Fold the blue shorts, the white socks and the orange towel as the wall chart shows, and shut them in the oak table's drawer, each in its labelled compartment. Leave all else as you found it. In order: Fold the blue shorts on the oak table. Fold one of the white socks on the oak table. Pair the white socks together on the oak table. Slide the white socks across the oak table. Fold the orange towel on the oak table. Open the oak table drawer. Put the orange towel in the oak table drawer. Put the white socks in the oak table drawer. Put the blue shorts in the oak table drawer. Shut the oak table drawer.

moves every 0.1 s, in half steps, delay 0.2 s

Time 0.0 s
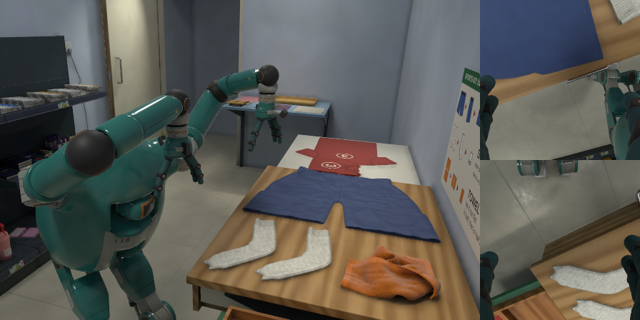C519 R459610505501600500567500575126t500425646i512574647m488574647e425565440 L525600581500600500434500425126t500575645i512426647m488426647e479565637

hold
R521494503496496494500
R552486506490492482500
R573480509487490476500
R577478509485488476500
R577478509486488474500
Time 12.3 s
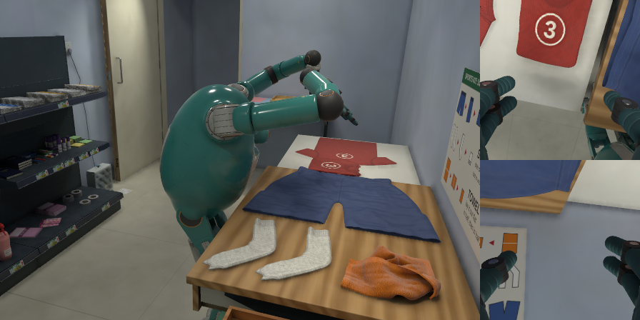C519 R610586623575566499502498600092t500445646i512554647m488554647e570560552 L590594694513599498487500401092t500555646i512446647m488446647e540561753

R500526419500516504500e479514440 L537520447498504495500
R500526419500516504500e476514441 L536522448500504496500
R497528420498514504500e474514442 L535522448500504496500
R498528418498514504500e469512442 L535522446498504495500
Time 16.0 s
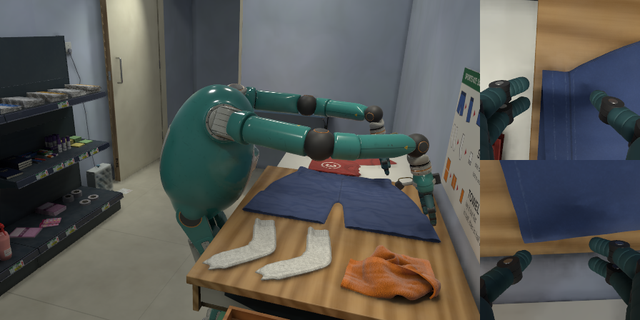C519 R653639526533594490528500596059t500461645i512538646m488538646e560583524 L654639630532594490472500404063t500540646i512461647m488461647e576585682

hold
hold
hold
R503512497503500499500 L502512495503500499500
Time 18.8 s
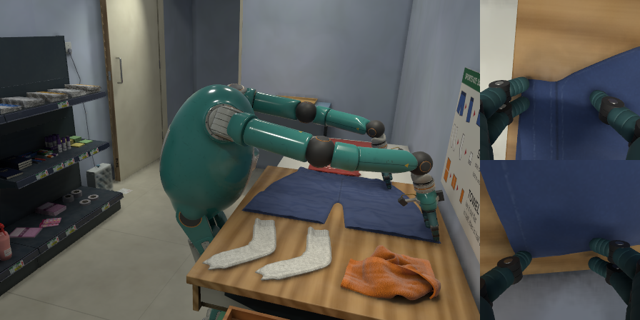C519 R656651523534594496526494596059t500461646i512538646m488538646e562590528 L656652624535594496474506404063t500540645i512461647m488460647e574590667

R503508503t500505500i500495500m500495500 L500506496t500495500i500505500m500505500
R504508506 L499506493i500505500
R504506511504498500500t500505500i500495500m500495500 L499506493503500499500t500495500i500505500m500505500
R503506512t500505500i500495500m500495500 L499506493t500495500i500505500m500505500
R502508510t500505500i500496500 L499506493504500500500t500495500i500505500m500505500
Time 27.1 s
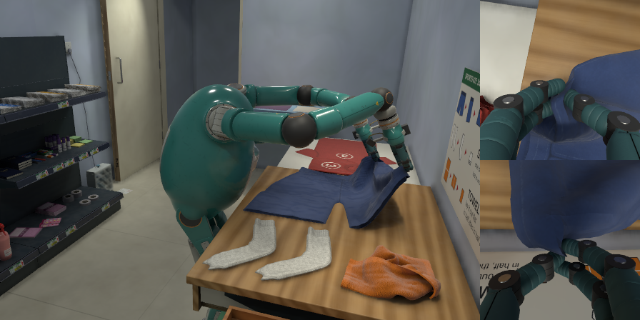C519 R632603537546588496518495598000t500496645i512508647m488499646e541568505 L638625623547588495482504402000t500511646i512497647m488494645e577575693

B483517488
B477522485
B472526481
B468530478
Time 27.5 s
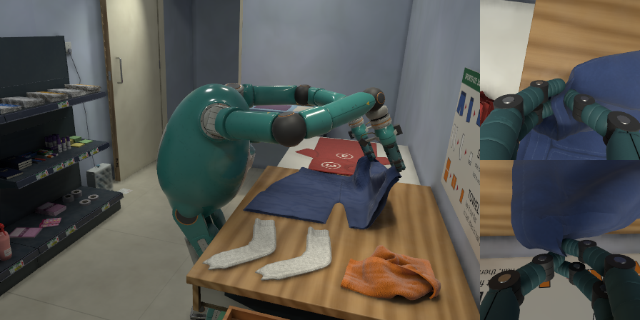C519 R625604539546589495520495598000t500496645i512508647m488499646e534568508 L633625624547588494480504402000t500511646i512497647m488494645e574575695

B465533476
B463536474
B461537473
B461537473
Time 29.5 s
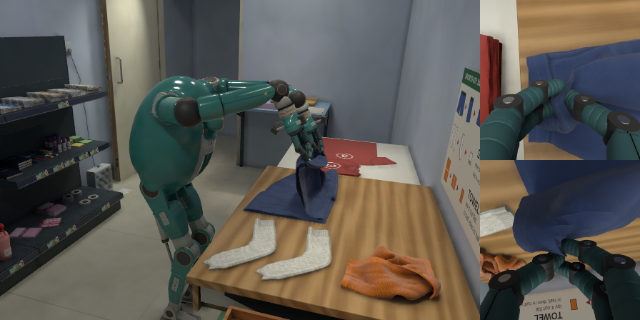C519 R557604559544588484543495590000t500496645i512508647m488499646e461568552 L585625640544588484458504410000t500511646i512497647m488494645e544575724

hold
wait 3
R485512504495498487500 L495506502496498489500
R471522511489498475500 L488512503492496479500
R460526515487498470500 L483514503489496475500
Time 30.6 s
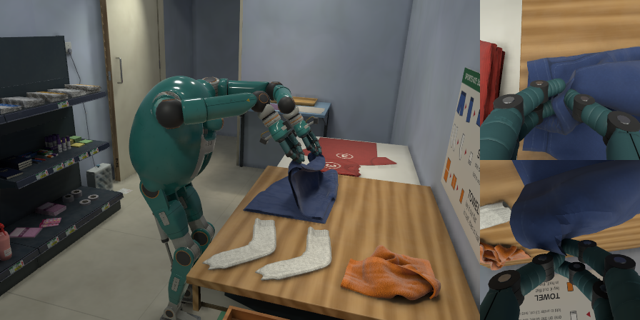C519 R551608562561576477540496592000t500497645i512508647m488499646e446568548 L582627641559578479461505408000t500511646i512497647m488494645e544578729

R463528514487496470500 L488512503489496475500
R465528515487496470500 L485512504489496475500
R467526514487496470500 L486512502490496474500
R466526513487496470500 L486514502490496474500
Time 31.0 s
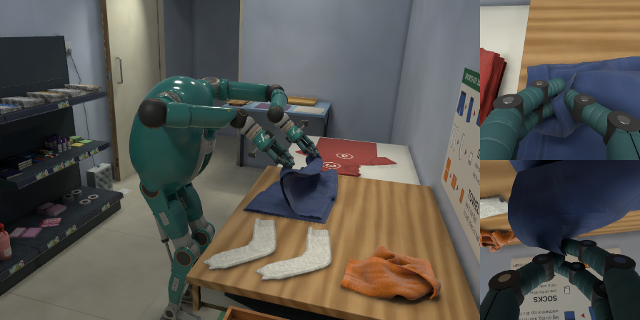C519 R543614565577557473536496593000t500497645i512508647m488499646e433568546 L580630641573564475464504407000t500510646i512497647m488494645e545582731

R466526513486496467500 L487514501489496475500e498512486
R467526514486496467500 L485514500489496475500e497480472
R467526514486496467500 L487514501487496475500e493440448
R467524514485496469500 L488512501487494475500e485420427
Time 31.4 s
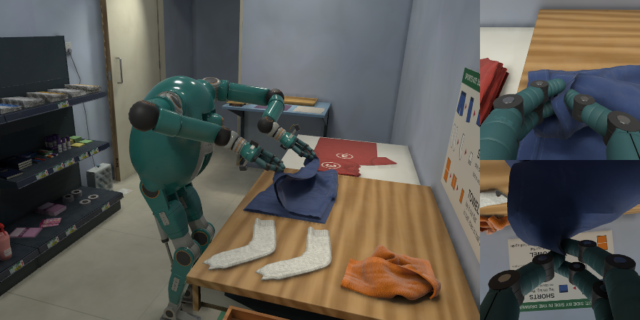C519 R536619568589536471532497595000t500497645i512508647m488499646e427571546 L577632642584547473468503405000t500510645i512497647m488494645e544586729

R467524514487496470500 L491512505490494478500e476432421
R481514509491498481500 L494506504493496486500e483464451
R494504504
hold
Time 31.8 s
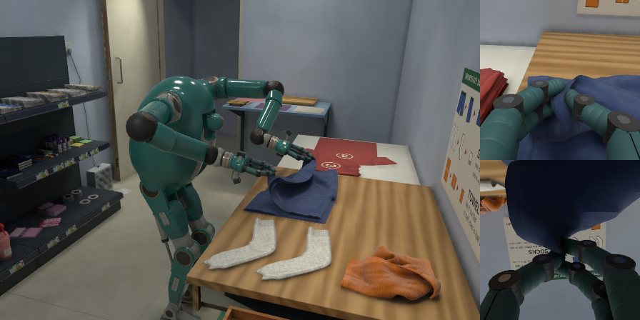C519 R529624571595512471529499596000t500497645i512508647m488499646e424580545 L574634642592528472471501404000t500510645i512497647m488494645e541573716

hold
hold
hold
R500498500
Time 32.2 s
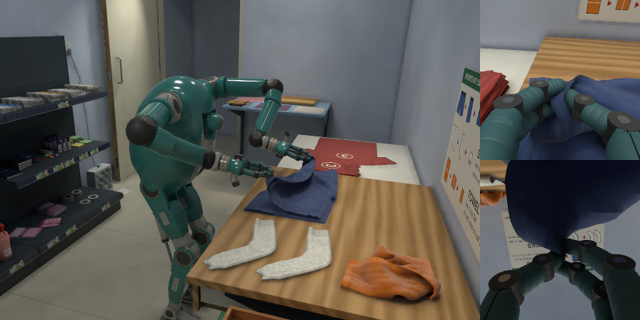C519 R528625572595509471529500596000t500497645i512508647m488499646e424582545 L574634642593526472471500404000t500510645i512497647m488494645e540572714

R502496501
hold
hold
hold
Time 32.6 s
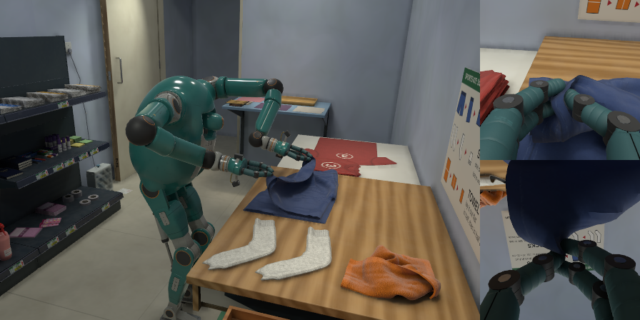C519 R528624572595509471529500596000t500497645i512508647m488499646e424582545 L574634642593526472472500404000t500510645i512497647m488494645e540572714

R491518500499500497500 L498510499
R485534500 L497520501e497506488
R480544500499500497500 L496526500501500498500e495506482
R481542498 L496524500e493506481
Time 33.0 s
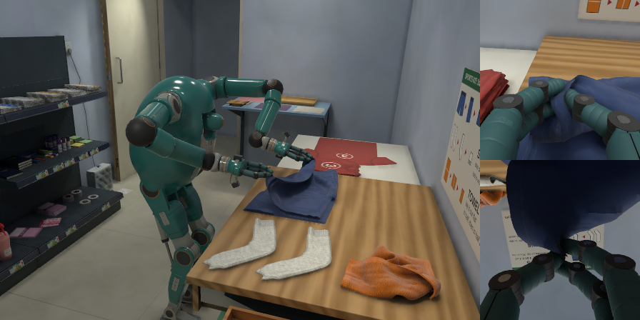C519 R527627572596508471529500596000t500497645i512508647m488499646e424583545 L574636642593526472471500404000t500510645i512497647m488494645e540572713

R480542500499500497500 L496524500e492508483
R480542500499500497500 L496524500e494508484
R482542501499500497500 L496524500e494510484
R483542499499500497500 L496526500498500499500e494512484
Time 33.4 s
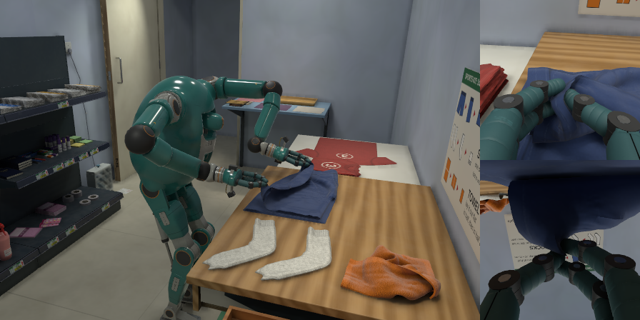C519 R524634572596506471529500596000t500497645i512508647m488499646e423589546 L573640642593525472471500404000t500510645i512497647m488494645e539574710

R483540499 L496522500e494512484
R483540499501500498500 L493524501e493514486
R489522500 L497514501e495508491
R496506500 L500504500501500498500
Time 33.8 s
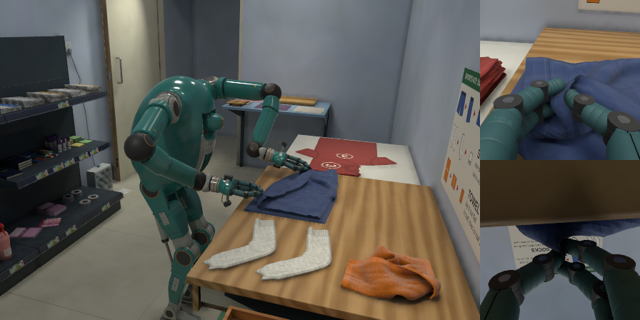C519 R519645572596504472528500596000t500497645i512508647m488499646e422595546 L571646642593524472471500404000t500510645i512497647m488494645e538576706

hold
hold
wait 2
Rt500518488i500483492m500487492 Lt500479488i500517490m500511494
Rt500499497i500500498m500506499 Lt500497496i500498497m500495500
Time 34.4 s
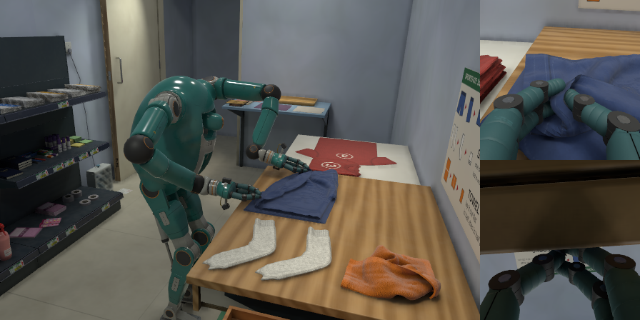C519 R518646572596504472528500596000t500497645i512508647m488499646e421598547 L571647642593524472471500404000t500510645i512497647m488494645e537577705

Rt500479501i500520500m500530502 Lt500519500i500479499m500478502
Rt500473501i500528500m500534501 Lt500525501i500474500m500473502
Rt500472502 Lt500526501i500476500m500475501
Rt500483500m500515499 Lt500513500i500482500m500487500
Lt500505500
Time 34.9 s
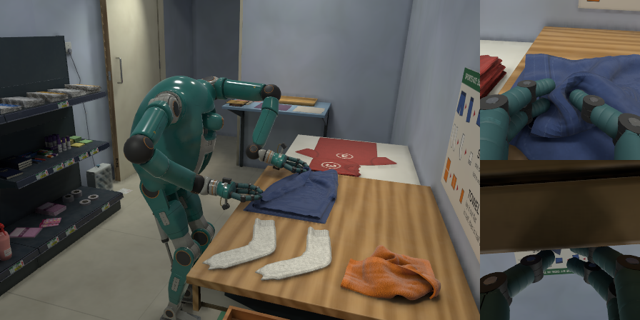C519 R518646572596504472528500596025t500480645i512523647m488521647e421597547 L571647642593524472471500404027t500524645i512482646m488477647e537577705

hold
Li500498500
hold
hold
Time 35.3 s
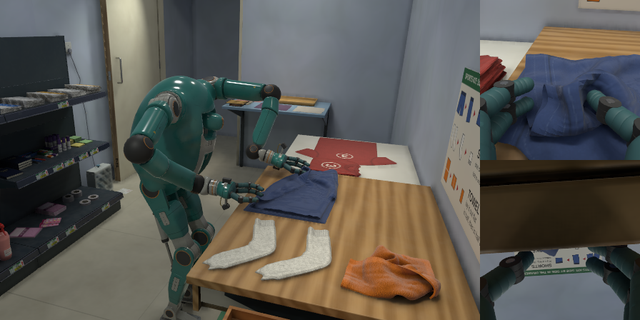C519 R518646572596504472528500596055t500463645i512536646m488536647e421597547 L571647642593524472471500404055t500537645i512465646m488465647e537577705

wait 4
Re489512504
Re473522507
Re464530512
Re463530514
Re465532515
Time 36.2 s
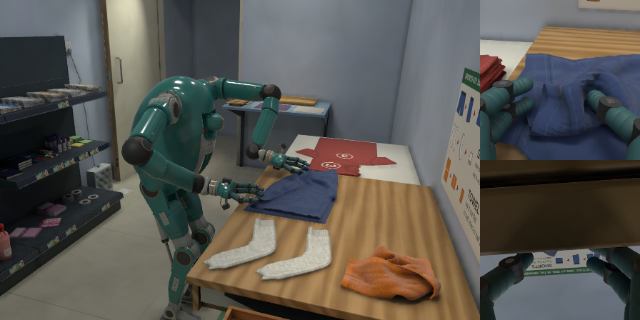C519 R518646572596504472528500596055t500463645i512536646m488536647e418600547 L571648642593524472471500404055t500537645i512465646m488465647e537578705

Re464534517
Re462536520
Re461538524
Re462540527
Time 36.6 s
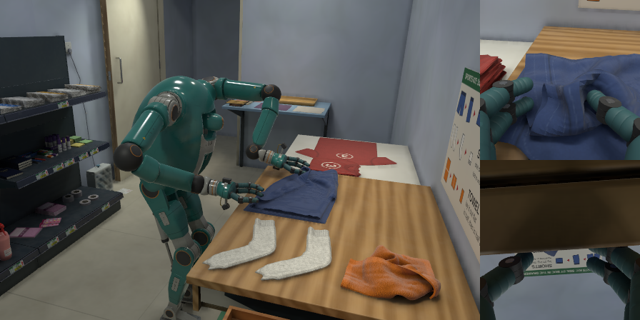C519 R518647572596504471529500596055t500463645i512536646m488536647e410606550 L571648642593524472471500404055t500537645i512465646m488465647e537578705

Re463542529
Re465546534
Re463548538
R497498501499500497500e470538532 L499500502
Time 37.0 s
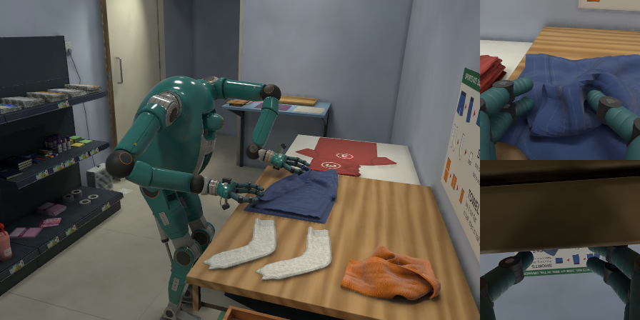C519 R518646572596504471529500596055t500463645i512536646m488536647e402615556 L571647642593524472471500404055t500537645i512465646m488465647e537577705

R495498498e481516518 L498500505
R493500497500500500500e489500506 L497500507
R493502497 L496500509
R493500497 L494502508
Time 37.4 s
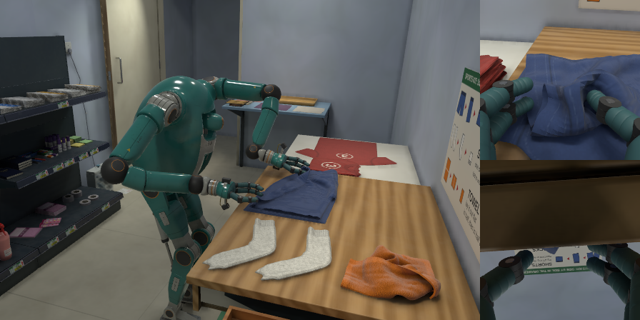C519 R518646572596503471529500596055t500463645i512536646m488536647e396622562 L571647642593524472471500404055t500537645i512465646m488465647e537577705

R492498494 L494500508
R491500496 L496500509
R491502496 L496500509e501492498
R488496497501500503500 L491496509501500503500
